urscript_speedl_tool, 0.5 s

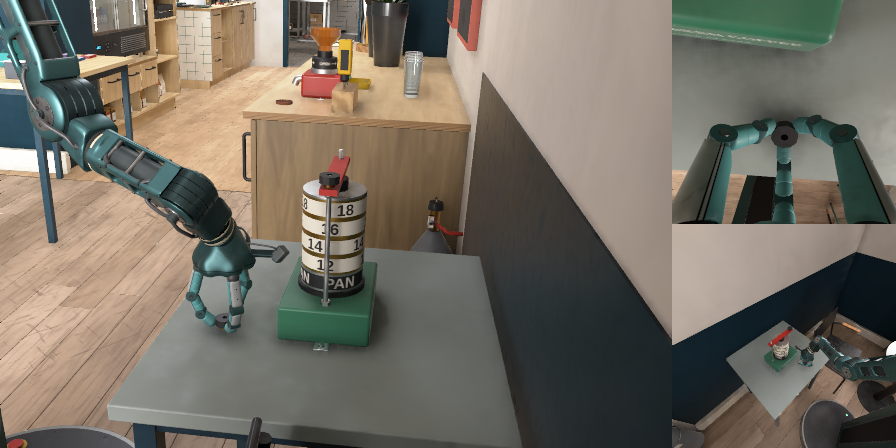R -164 539 947, 0 100 0, -51 0 -86, 25, tips 0 -19 152, 18 11 152, -19 11 152. Base. Camera 561, 1 36 93, 100 -4 0

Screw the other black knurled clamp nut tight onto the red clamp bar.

speedl(in_tool([0.009, -0.022, -0.182, 0.00, 0.00, 0.02]), a=5)
rq_move(236)
set_thumb([0.000, 0.000, 0.000])
set_index([0.000, 0.000, 0.000])
set_middle([0.000, 0.000, 0.000])
set_base([0.000, 0.000, 0.000])
